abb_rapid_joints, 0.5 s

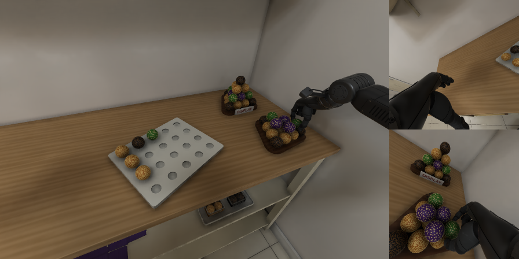R joints 109 78 -98 81 79 -59 21, 539 -556 73, 0 0 -100, 97 -26 0, 31, tips 15 15 125, 15 75 126, 6 45 63, -10 43 56, -22 41 51. L joints 149 68 -92 136 99 -111 91, 317 281 243, 0 0 -100, -88 -48 0, 96, tips 15 12 123, 21 -106 124, 4 -106 125, -13 -107 122, -28 -104 102. Torso joints 215. Base. Head -15 33. Camera 138 -24 452, 74 -21 -63, -25 -97 3
T_ROB_R: MoveAbsJ [108.7,77.8,-97.7,81.1,79.3,-59.2,21.1], vmax, fine, tool0;
T_ROB_R: g_MoveTo 30.5;
T_ROB_R: Set_thumb [14.8,14.7,124.6];
T_ROB_R: Set_index [15.4,75.0,125.6];
T_ROB_R: Set_middle [6.3,45.4,62.7];
T_ROB_R: Set_ring [-10.4,42.9,55.8];
T_ROB_R: Set_little [-22.0,41.4,51.1];
T_ROB_L: MoveAbsJ [148.8,68.0,-92.1,136.4,99.5,-110.8,91.3], vmax, fine, tool0;
T_ROB_L: g_MoveTo 96.0;
T_ROB_L: Set_thumb [15.1,12.0,123.1];
T_ROB_L: Set_index [21.1,-105.7,124.2];
T_ROB_L: Set_middle [4.0,-106.2,125.3];
T_ROB_L: Set_ring [-12.5,-106.9,121.5];
T_ROB_L: Set_little [-28.1,-104.4,102.2];
Set_torso [215.2];
Set_base [0.0,0.0,0.0];
Set_head [-14.6,32.7];

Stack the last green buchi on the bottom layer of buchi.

T_ROB_R: MoveAbsJ [111.2,75.4,-94.1,84.0,80.7,-65.0,20.0], vmax, fine, tool0;
T_ROB_R: g_MoveTo 40.8;
T_ROB_R: Set_thumb [14.8,8.9,124.6];
T_ROB_R: Set_index [15.4,84.3,125.6];
T_ROB_R: Set_middle [6.3,44.1,73.2];
T_ROB_R: Set_ring [-9.8,39.9,62.4];
T_ROB_R: Set_little [-21.3,39.5,57.8];
Set_base [0.0,-0.1,0.0];
Set_head [-14.7,32.7];
